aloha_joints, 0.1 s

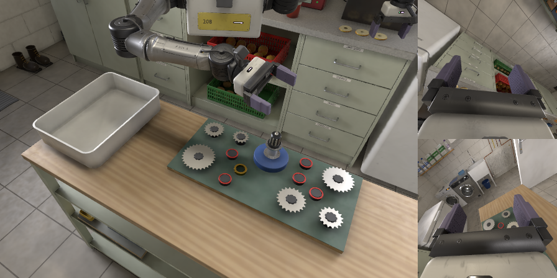R joints 90 12 -88 82 19 -19 -92, 655 155 382, 60 80 -7, 75 -59 -30, 94. L joints 66 131 -65 121 107 -88 -6, 163 603 311, 0 0 -100, 0 -100 0, 94. Torso joints 331. Base. Camera 1236 33 813, -69 -6 -72, -8 100 0
[1.151, 2.280, -1.127, 2.115, 1.860, -1.530, -0.111, 1.00, 1.565, 0.203, -1.535, 1.436, 0.324, -0.325, -1.598, 1.00, 0.331, 0.000, 0.000, 0.000]

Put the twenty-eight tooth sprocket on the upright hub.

[1.152, 2.279, -1.134, 2.116, 1.856, -1.525, -0.110, 1.00, 1.547, 0.229, -1.549, 1.482, 0.556, -0.588, -1.544, 1.00, 0.334, 0.000, 0.000, 0.000]
